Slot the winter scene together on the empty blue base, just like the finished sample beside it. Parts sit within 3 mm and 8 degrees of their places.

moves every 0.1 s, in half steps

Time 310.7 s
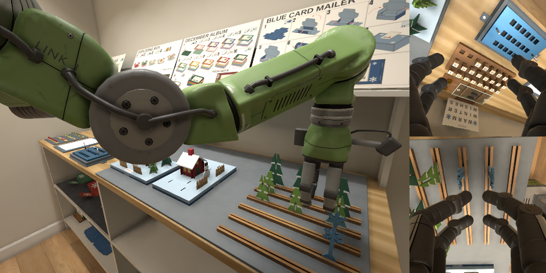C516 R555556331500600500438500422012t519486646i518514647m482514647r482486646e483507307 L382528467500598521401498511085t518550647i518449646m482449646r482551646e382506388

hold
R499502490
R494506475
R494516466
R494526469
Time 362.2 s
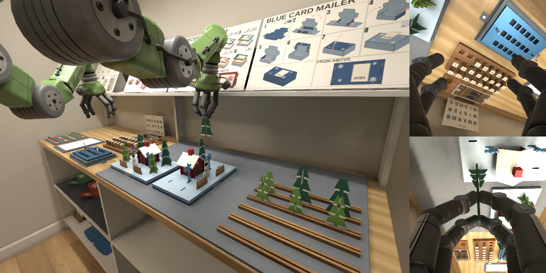C516 R498528432484598512438500422000t518495646i518507646m482505645r482496646e482489354 L381528467500598521401498511085t518550647i518449646m482449646r482551646e382507388

R459506527
R480510511
R494506500
hold
hold
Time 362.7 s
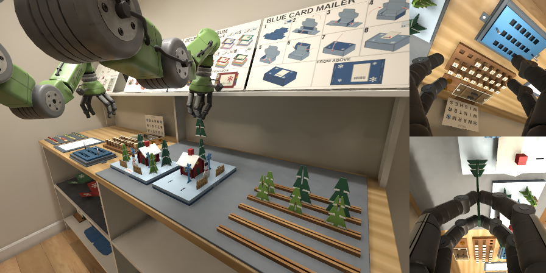C516 R494530434484598513438500422000t518495646i518507646m482505645r482496646e480489356 L382528467500598521401498511085t518550647i518449646m482449646r482551646e382507388

hold
hold
hold
hold
R503500494
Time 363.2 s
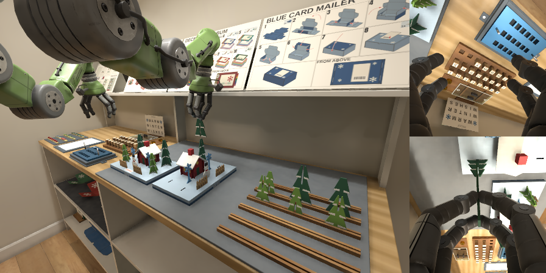C516 R494530434484598513438500422000t518495646i518507646m482505645r482496646e480489356 L381528467500598521401498511085t518550647i518449646m482449646r482551646e382507388

hold
R501498496
hold
hold
R503504497500500503500
R503510497499502504500
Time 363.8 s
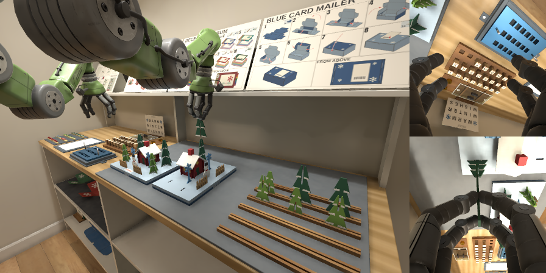C516 R495530434484598513438500422000t518495646i518507646m482505645r482496646e480490356 L381528467500598521401498511085t518550647i518449646m482449646r482551646e382507388

R503512497
R501510496
R501506496
R499506496
R500504497
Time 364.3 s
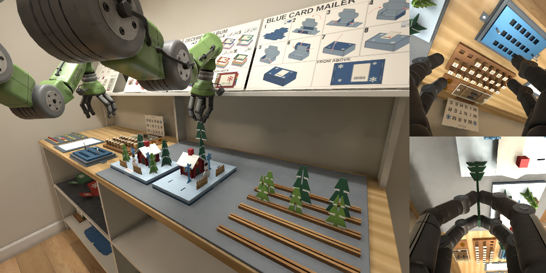C516 R495533434482598512437498422000t518495646i518507646m482505645r482496646e481490356 L381528467500598521401498511085t518550647i518449646m482449646r482551646e382507388

R500502497
hold
hold
R500516497
R500536497
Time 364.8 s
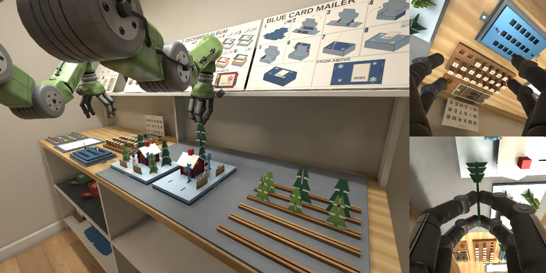C516 R495535434482598512437498422000t518495646i518507646m482505645r482496646e481491356 L381528467500598521401498511085t518550647i518449646m482449646r482551646e382507388

R500544494
R501542496
R500534497
R500526497501500499500
R500526497
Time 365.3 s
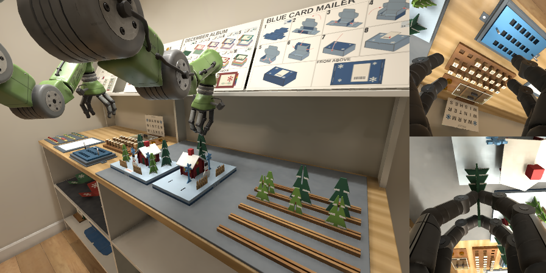C516 R495546434482598512437498422000t518495646i518507646m482505645r482496646e480495355 L381528467500598521401498511085t518550647i518449646m482449646r482551646e382507388

R501528496
R501534496
R501540496
R500540497
R500536497
